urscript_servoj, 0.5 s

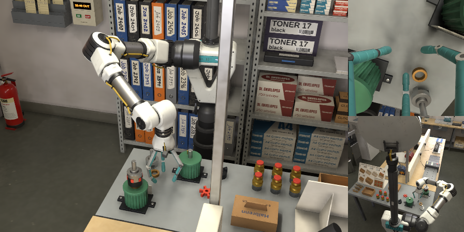R joints -58 145 47 99 -69 63 -23, 519 -138 37, 0 0 -100, -29 -96 0, 67, tips 0 -40 200, 35 20 199, -35 20 199. Torso joints 317. Base. Camera 1714 72 1077, -84 -12 -53, -14 99 0
servoj([-1.0121, 2.5256, 0.8205, 1.7356, -1.2092, 1.0967, -0.4014])
rq_move(157)
set_thumb([0.000, -0.040, 0.200])
set_index([0.035, 0.020, 0.199])
set_middle([-0.035, 0.020, 0.199])
set_torso([0.317])
set_base([0.000, 0.000, 0.0000])

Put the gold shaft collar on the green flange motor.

servoj([-0.9323, 2.4606, 0.7158, 1.8463, -1.2218, 1.0372, 0.0761])
rq_move(156)
set_index([0.035, 0.021, 0.199])
